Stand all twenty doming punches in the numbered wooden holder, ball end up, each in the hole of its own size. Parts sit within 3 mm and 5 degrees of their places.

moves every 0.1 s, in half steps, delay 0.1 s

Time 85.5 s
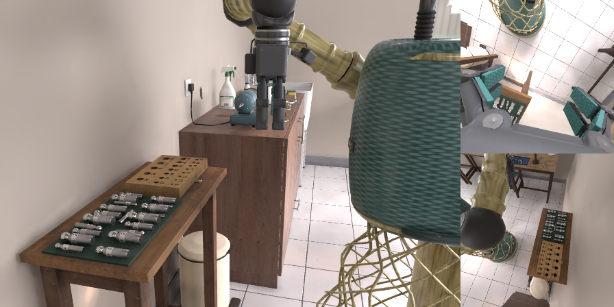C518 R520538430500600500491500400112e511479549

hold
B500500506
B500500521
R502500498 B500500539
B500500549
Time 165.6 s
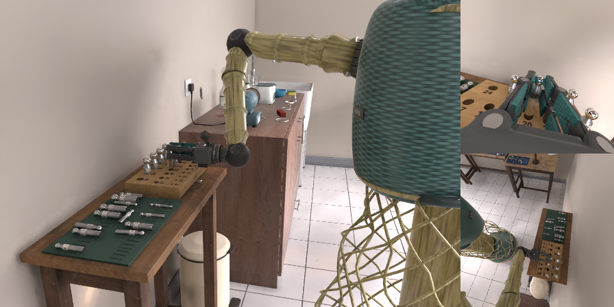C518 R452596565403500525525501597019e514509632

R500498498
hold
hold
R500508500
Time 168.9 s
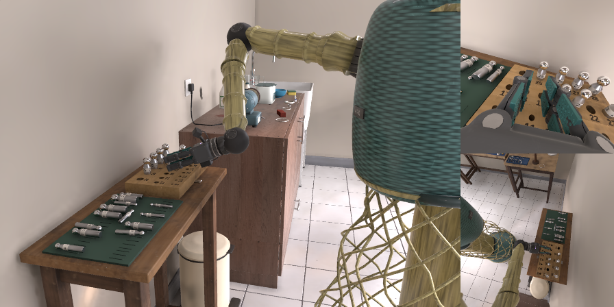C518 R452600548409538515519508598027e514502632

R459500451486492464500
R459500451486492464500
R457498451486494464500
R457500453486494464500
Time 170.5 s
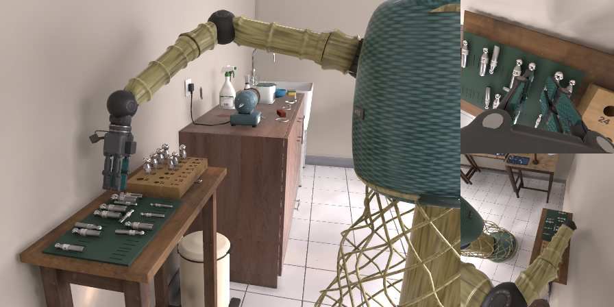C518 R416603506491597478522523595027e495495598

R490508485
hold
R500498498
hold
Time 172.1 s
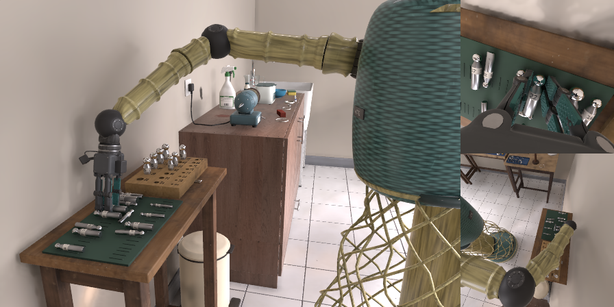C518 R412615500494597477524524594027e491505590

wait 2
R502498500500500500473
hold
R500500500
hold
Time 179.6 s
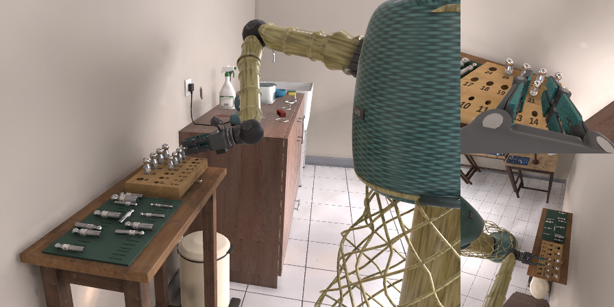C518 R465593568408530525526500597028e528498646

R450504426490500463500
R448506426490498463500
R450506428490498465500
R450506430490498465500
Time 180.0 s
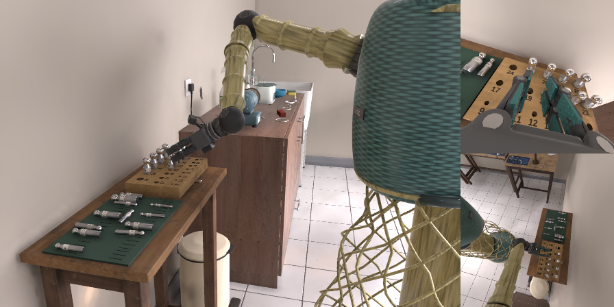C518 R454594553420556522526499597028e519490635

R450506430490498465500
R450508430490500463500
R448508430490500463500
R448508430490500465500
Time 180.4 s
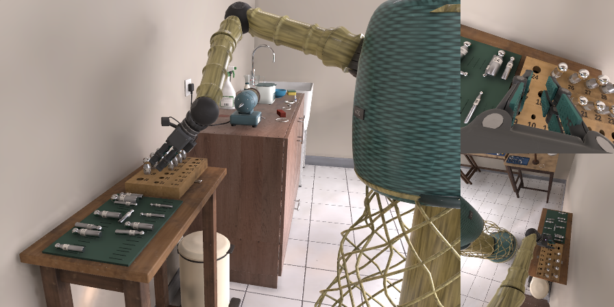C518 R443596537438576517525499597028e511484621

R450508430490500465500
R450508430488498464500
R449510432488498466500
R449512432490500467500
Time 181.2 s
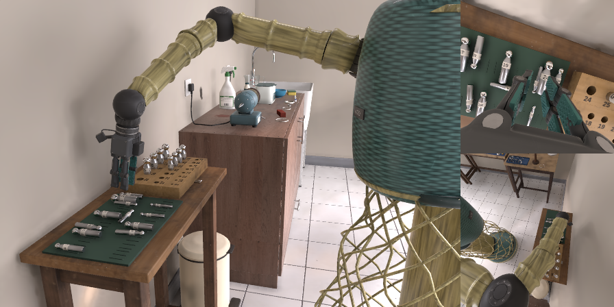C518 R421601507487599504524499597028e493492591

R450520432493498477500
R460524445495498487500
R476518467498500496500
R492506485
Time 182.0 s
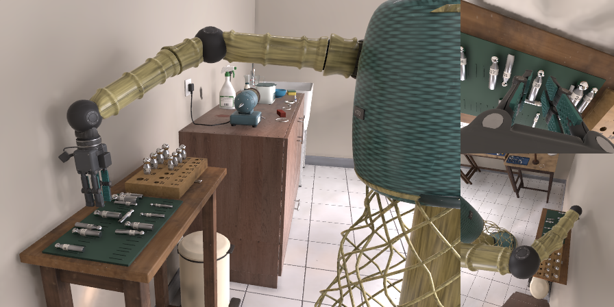C518 R410606490506600498523500597028e486507571

hold
R498500504
hold
hold
hold
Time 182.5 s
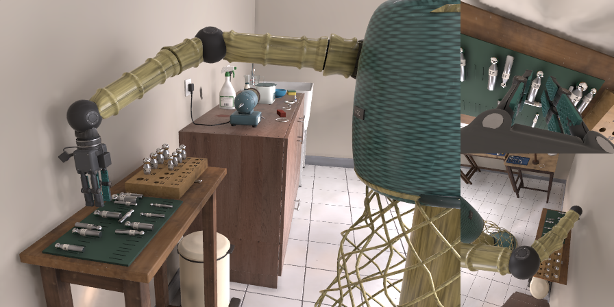C518 R409606491506600498523500597028e486507571

R502512500500502500495
R502524502
R502532504502504500500
R500532502
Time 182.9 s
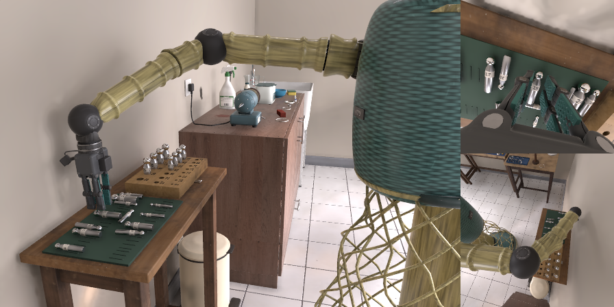C518 R409610491506600499525500597023e486509571

R502528500
R502522500
R500514498
R500508498
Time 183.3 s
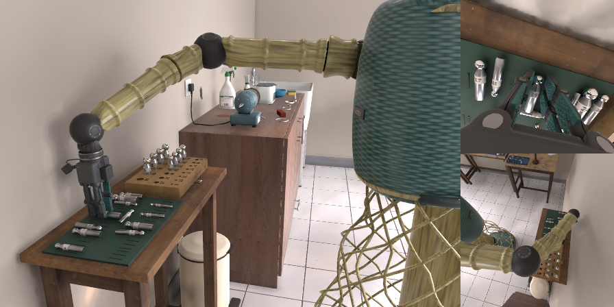C518 R410616492506600499526499597023e485512570

R500504498
hold
hold
hold
R500498498500500500477
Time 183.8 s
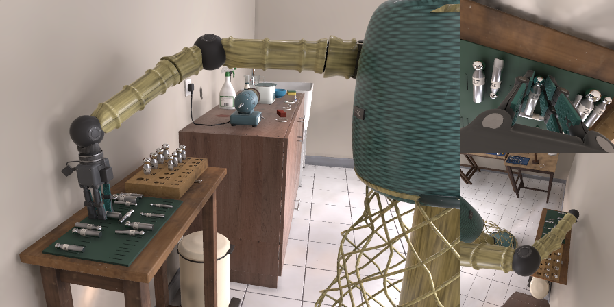C518 R409617491506600499526499597023e485513569

hold
hold
hold
R500488500
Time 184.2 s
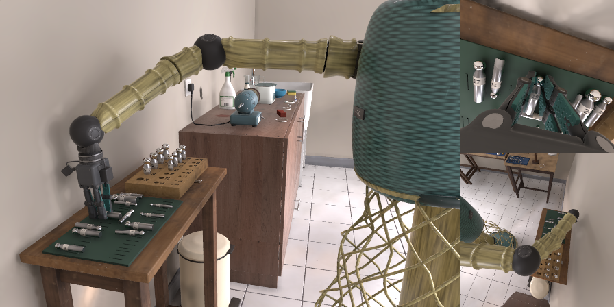C518 R409617491506600499526499597018e485513569

R500468500500500502500
R503446508497500510500
R514434522495500522500
R520438535494500534500e528434590
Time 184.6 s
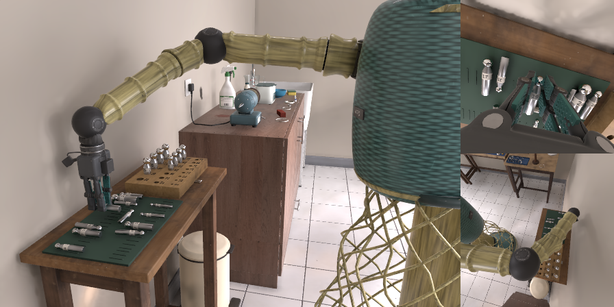C518 R410609492500600498526502597018e486508572

R526454539494498538500e534440592
R529470542494496536500e537444585
R529476544494496536500
R531478548496496536500
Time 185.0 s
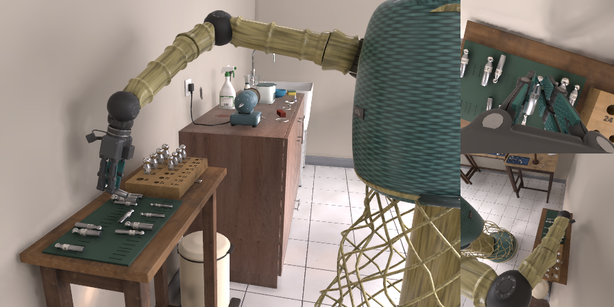C518 R415600501472596493522513597018e493494591

R534482552498496536500
R536486553502496536500
R534488552504496537500
R534488550506496537500
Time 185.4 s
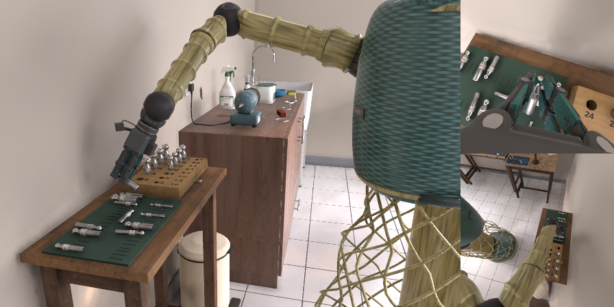C518 R422596512446584491514519597018e501487606

R534490550508498537500
R536492553512500538500
R534492554514502536500
R532492552514504536500
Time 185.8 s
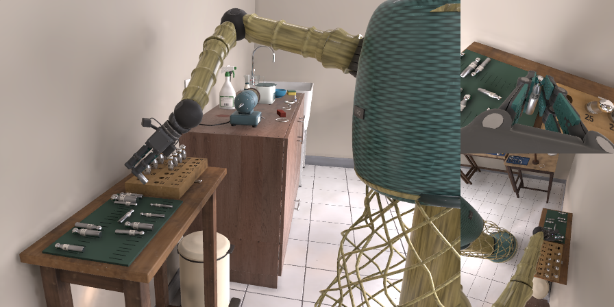C518 R430594524425566495508516598018e508491620

R532492552514506536500
R532494552516508536500
R532494552518512536500
R532496552516514536500
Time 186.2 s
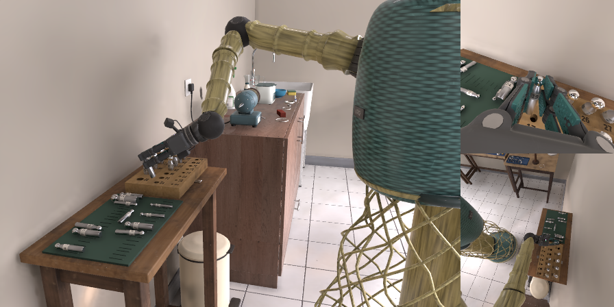C518 R437592536410544505510509599018e512497628

R532498550516516536500
R532500552516516534500
R532504552514518534500
R530512550513516530500
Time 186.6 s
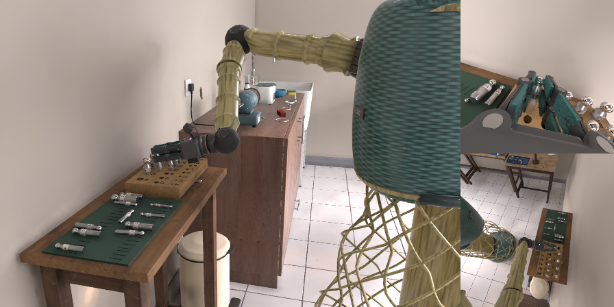C518 R444592547404519518519502598018e512505630

R527524541510512521500
R519524528505506513500
R509514513
R502502502502502500500
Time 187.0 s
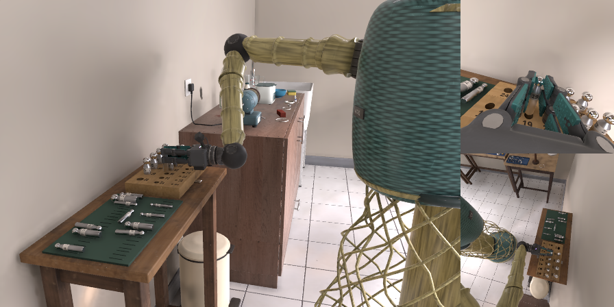C518 R449596555403505525525501597018e511513630

hold
hold
R500500502
R500502502
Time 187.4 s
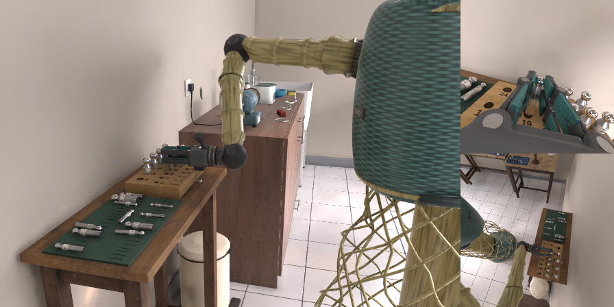C518 R449596555404505526526500597018e511513630

R500508500
R500514498
R500512498500500502500
R500506498
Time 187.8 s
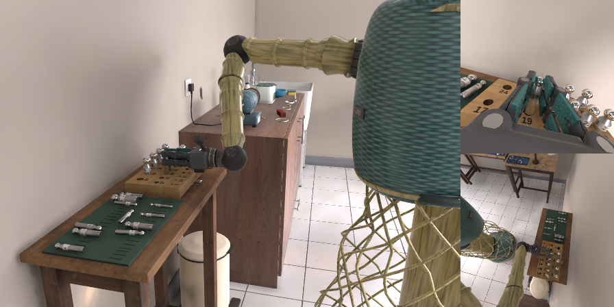C518 R449598555404505526526500597018e511514629

R500502500
hold
hold
hold
R500512500
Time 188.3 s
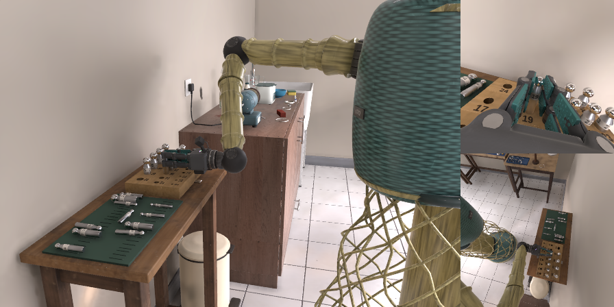C518 R449599555403505526526501597018e510515629

R500526500
R500532500
R500526500
R500514500
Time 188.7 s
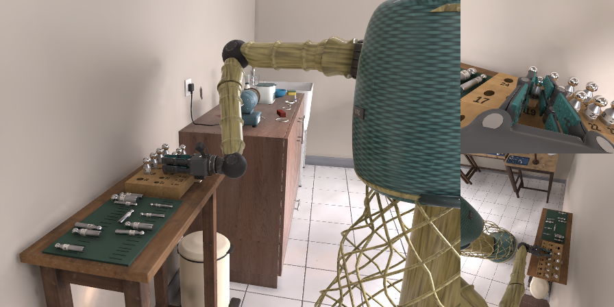C518 R449604555403504526526501597018e509518627

hold
hold
R500500500500500500510
R500500500500500500508
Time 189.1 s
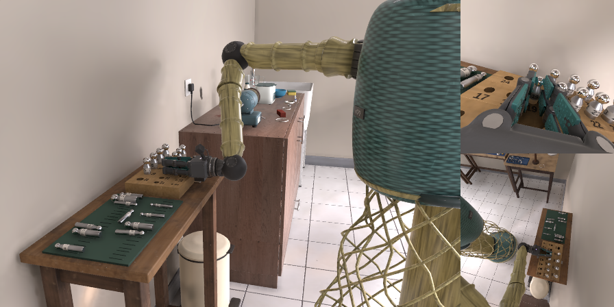C518 R449605555403504526526501597018e509520627

hold
hold
R502498496
R517490494
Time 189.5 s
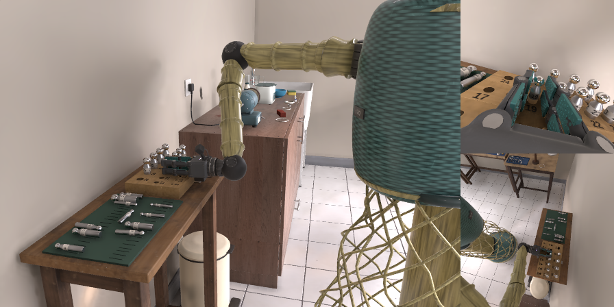C518 R449605555403504526526501597026e509520627

R532480488500500498500
R540472470499500492500
R534470450496500483500
R504482432493500475500e481478472
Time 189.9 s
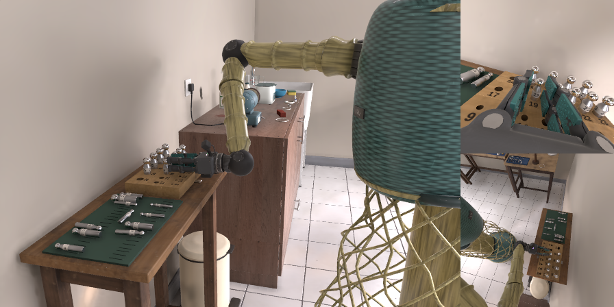C518 R456601551404509525526501597026e509518627

R471494422492500469500
R455502420492500465500
R455502422490500465500
R455502422490500465500
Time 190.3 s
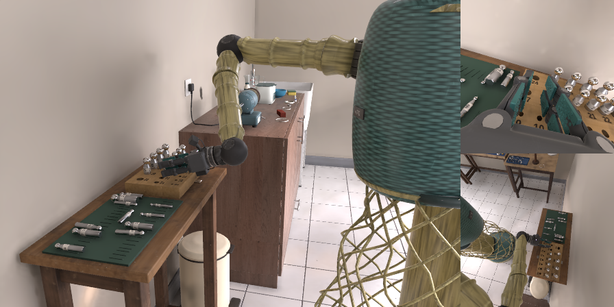C518 R450600534409533525526500597026e504514620

R453502420490500465500
R451502420490498465500
R453502422490498465500
R455502422488498464500
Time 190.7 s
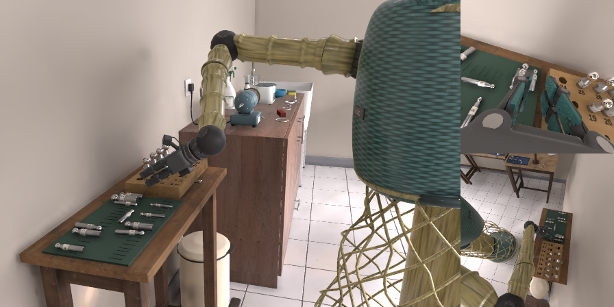C518 R439601517420557522526500597026e499510610

R453502422488498464500
R453502422490500465500
R453502422490500465500
R453502422490498465500
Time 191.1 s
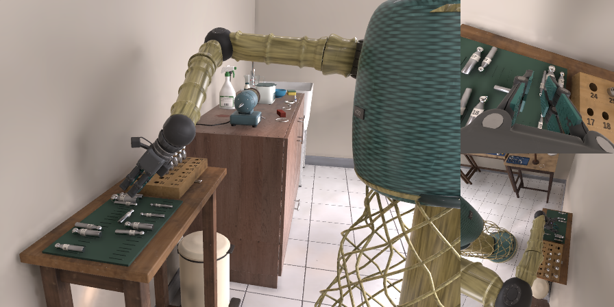C518 R429602500439577517526500597026e493508598

R454502428490498465500
R452504424490500467500
R451504422490500467500
R453504422490498467500
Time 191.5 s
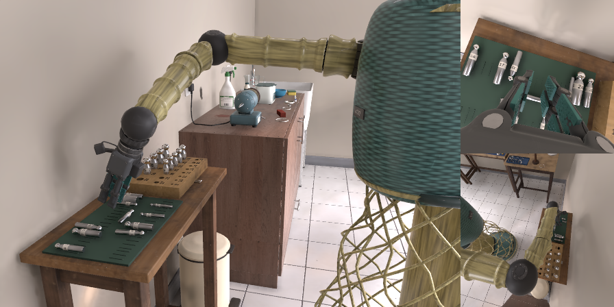C518 R419603483462592510526500597026e488510583

R452504426490500467500e482546413
R454506426490500467500
R452508426492500467500
R454508428493500473500
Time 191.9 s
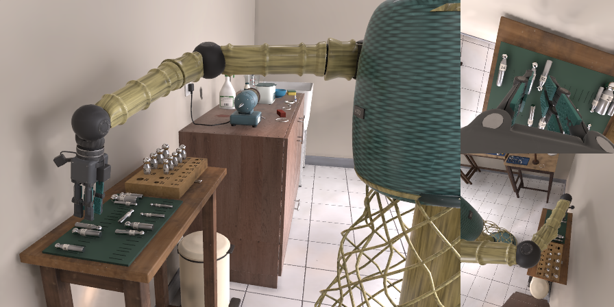C518 R409604467488599503525500597026e484519563

R458508431493500477500
R463510439494500483500
R468514448499500492500
R478514465500500498500
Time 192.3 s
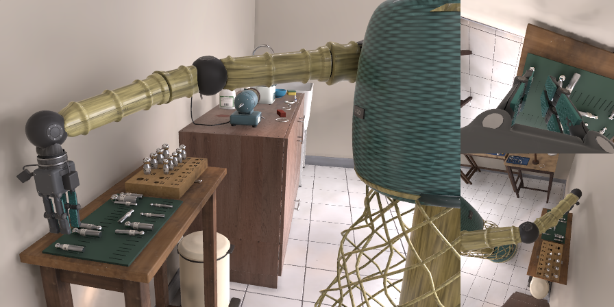C518 R400606452506600498525500597026e485528535

R490506481
hold
hold
hold
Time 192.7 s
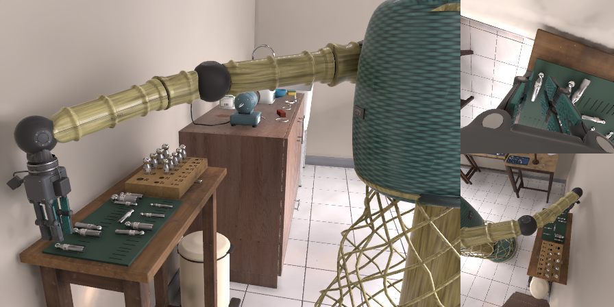C518 R398608449507600498525500597026e487531523

R500510502502500502495
R501522506
R501530510
R501530510
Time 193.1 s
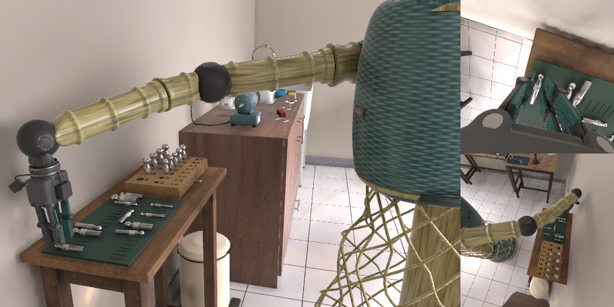C518 R398611449506600499525500597021e487532524

R501526506
R500520502
R500514500
R500508500
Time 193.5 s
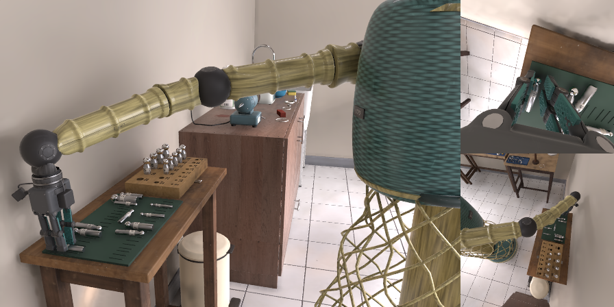C518 R398616450506600499525500597021e487535524

hold
hold
R502500498
hold
R500500498
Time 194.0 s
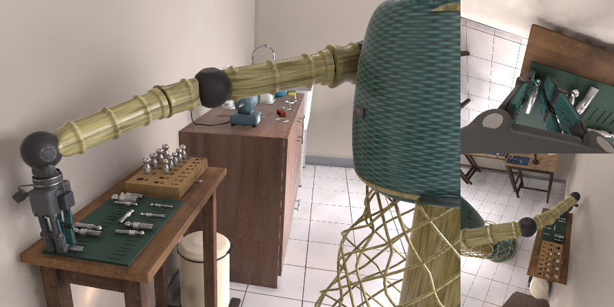C518 R398617450505600499525500597021e488536524

hold
R500500498500500500479
hold
hold
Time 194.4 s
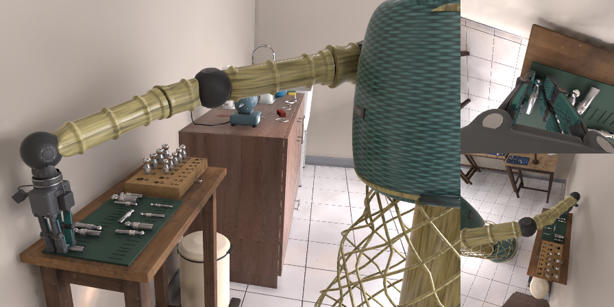C518 R398617450506600499525500597015e488536523

hold
R502488500
R502468502
R507450513502500504500
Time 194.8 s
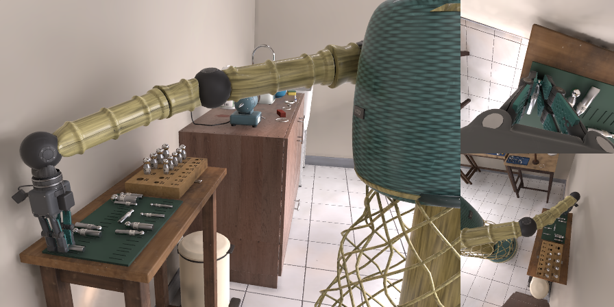C518 R398617450506600499525500597013e488535524

R520440535501500510500
R532442554502500514500
R538454571506500519500
R543468577507500525500
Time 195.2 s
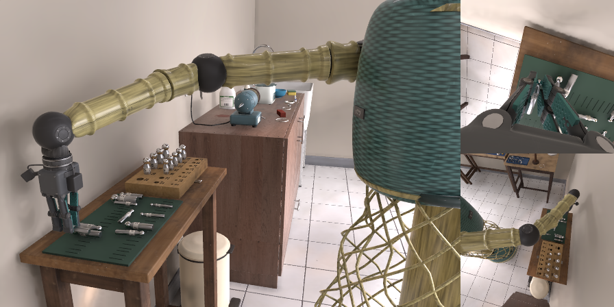C518 R402605457497600501525500597013e484525542

R549476584509500529500e509448632
R554480593508500531500
R555484597508500533500
R555482597510500533500
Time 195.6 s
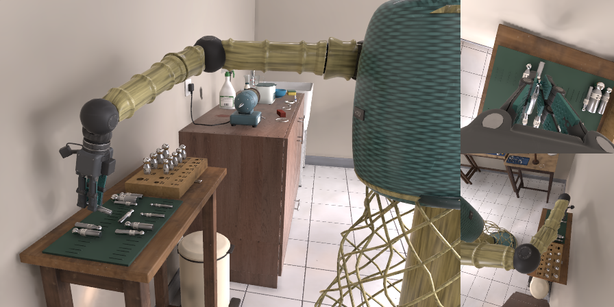C518 R412599475475597506525500597013e486513571

R556486593510500533500
R554488593510502533500e532472590
R553490595510502533500e533484584
R551490595512500534500e533486576
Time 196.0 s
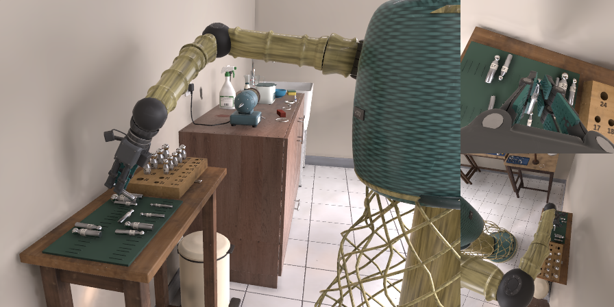C518 R424596496450586512525501597013e492504593

R554492593512500536500e536490575
R554492593510502535500e538500575
R554492593510502535500
R552494593512502536500
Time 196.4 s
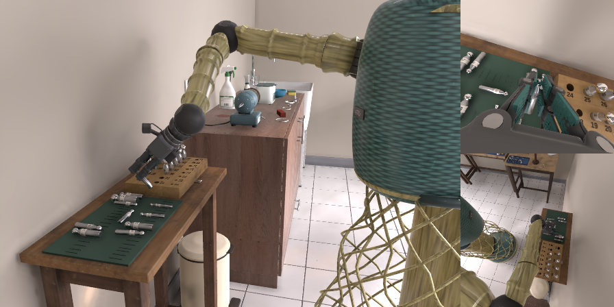C518 R435594516429568518525501597013e500502611

R554494593512502536500
R553494595512502538500
R553494595512500538500
R553496595512500536500
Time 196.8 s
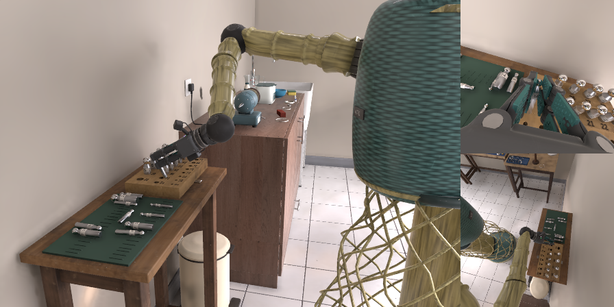C518 R447592537414545522525501597013e509505626

R553498595512502538500
R553500595510502537500
R554504593510502533500
R554510593509502527500
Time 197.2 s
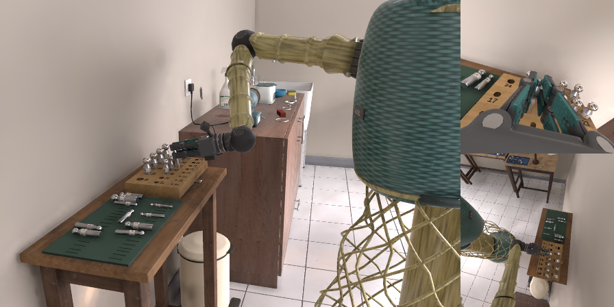C518 R458592557405519525525501597013e520510640

R543518577506502519500
R530524554503502510500
R515518528
hold
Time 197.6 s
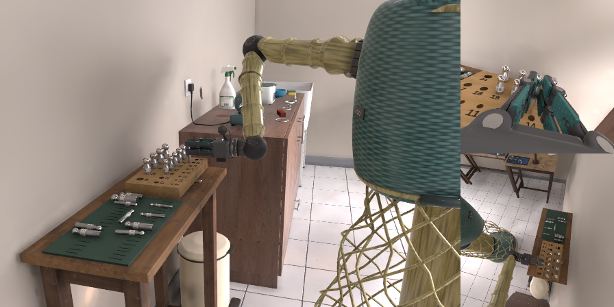C518 R468595574403504526526501597013e531515650

R500500500502500500500
hold
hold
hold
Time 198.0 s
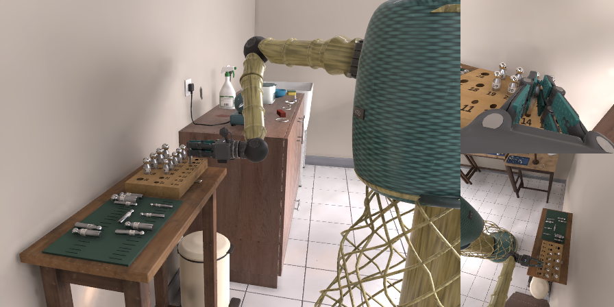C518 R468596575403504526526501597013e531515651

R500498496
R500502496
R500510498
R500512498
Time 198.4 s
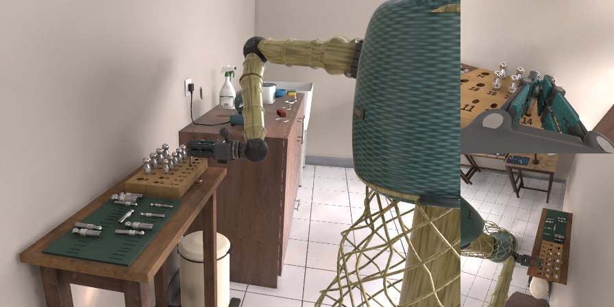C518 R468596574403504526526501597013e531516650

R500510500
hold
hold
R500516498
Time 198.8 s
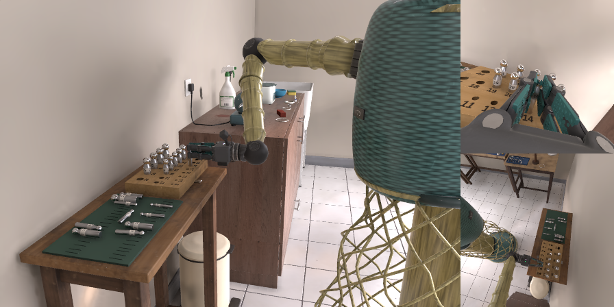C518 R468598575403504526526501597013e530517650

R500528498
R500530498
R502524500
R502514500
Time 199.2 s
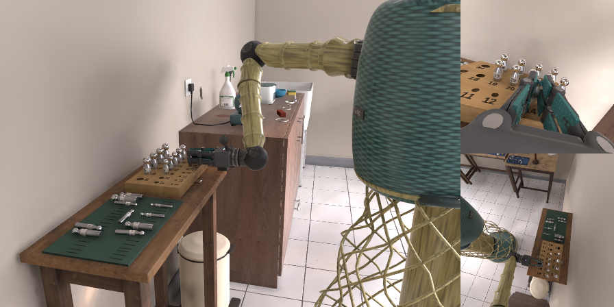C518 R468604574404504526526501597013e528520648

hold
R500500498
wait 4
R500498498
hold
hold
R500498496500500500510
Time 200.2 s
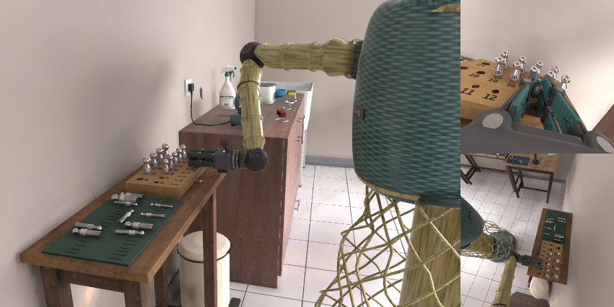C518 R468605574404504526526501597013e527521647

R500498496500500500506
R500500498
hold
R510494497
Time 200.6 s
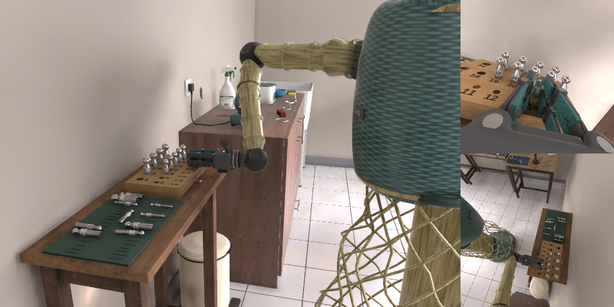C518 R468605574404504526526501597019e527521647

R527484491
R539474480496500496500e504490502
R540468464491500487500
R525474455484500480500
